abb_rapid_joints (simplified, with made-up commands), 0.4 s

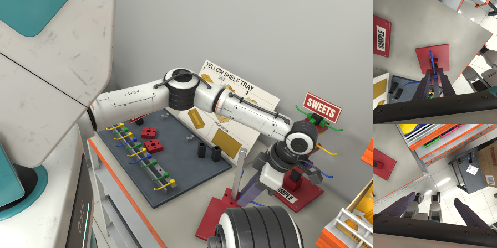R joints 103 40 -78 123 -71 101 -84, 334 -133 276, 0 0 -100, -17 -98 0, 128. L joints 95 23 -103 63 102 -102 6, 509 221 148, -29 19 -94, -54 -84 0, 30. Torso joints 386. Base. Camera 239 -263 763, 16 80 -58, 99 -17 4
T_ROB_R: MoveAbsJ [102.8,39.8,-78.2,122.7,-70.6,101.1,-84.2], v10, fine, tool0;
T_ROB_R: g_MoveTo 128.0;
T_ROB_L: MoveAbsJ [94.8,23.2,-103.4,63.5,101.6,-102.0,6.5], v10, fine, tool0;
T_ROB_L: g_MoveTo 29.9;
Set_torso [386.3];
Set_base [0.0,0.0,0.0];

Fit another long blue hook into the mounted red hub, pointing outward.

T_ROB_R: MoveAbsJ [102.9,39.6,-78.2,122.5,-70.6,101.1,-84.1], v10, fine, tool0;
T_ROB_L: MoveAbsJ [98.0,25.1,-103.9,61.0,103.7,-102.7,6.5], v100, fine, tool0;
Set_base [-0.1,-0.1,0.0];
